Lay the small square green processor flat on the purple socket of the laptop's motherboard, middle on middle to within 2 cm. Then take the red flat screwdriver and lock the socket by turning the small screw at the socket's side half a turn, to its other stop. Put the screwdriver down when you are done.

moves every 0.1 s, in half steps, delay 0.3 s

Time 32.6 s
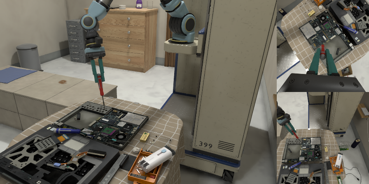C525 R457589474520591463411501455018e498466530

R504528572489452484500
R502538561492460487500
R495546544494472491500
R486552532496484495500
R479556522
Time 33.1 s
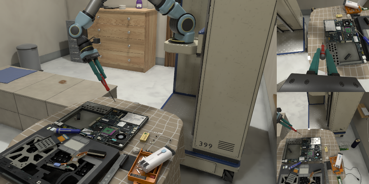C525 R457595496551580468445501416018e481478542

R472556517
R472560514500500503507
R475560514
R480556510
R485548506
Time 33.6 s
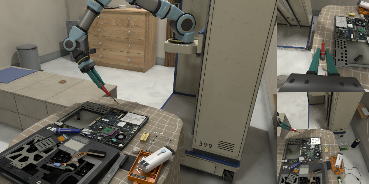C525 R453609505559576474458501409018e471494544

R490538503
R493528502
R497516500
R499508502
R498504499502500501500
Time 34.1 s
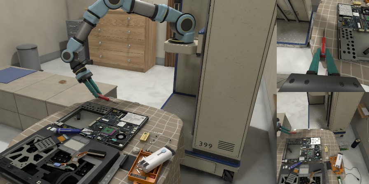C525 R448623507559576474458501409018e466506544

hold
hold
hold
R503498500499500502518
hold
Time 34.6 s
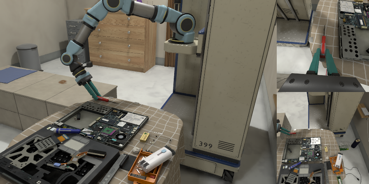C525 R447626507559576474459501409018e465509544

hold
hold
hold
hold
R500496500
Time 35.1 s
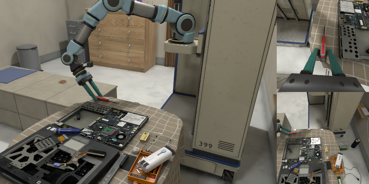C525 R448626507559577474459500409036e465508544

R500490500
R499478502
R498464503
R495448504500500500510
R492434504
R489428504500500500516
R488432506
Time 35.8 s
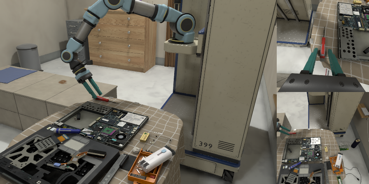C525 R447621507558577474458500409036e466505544

R491446506
R495464504
R499478502
hold
R500498500
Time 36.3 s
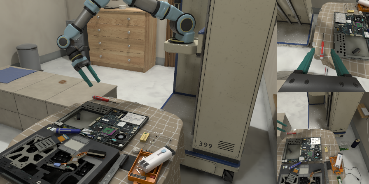C525 R444605509558577474458500409055e470495546

hold
hold
hold
hold
R501498498
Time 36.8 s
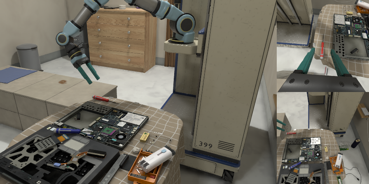C525 R444602509558577474458501409055e471493546

hold
hold
hold
hold
hold
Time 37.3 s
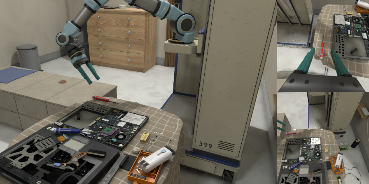C525 R444602509558577474458501409055e471493546

hold
hold
hold
hold
hold
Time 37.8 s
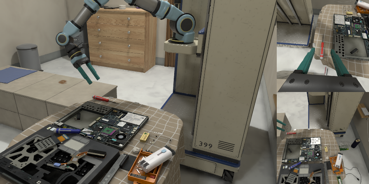C525 R444602509558577474458500409055e471493546

done
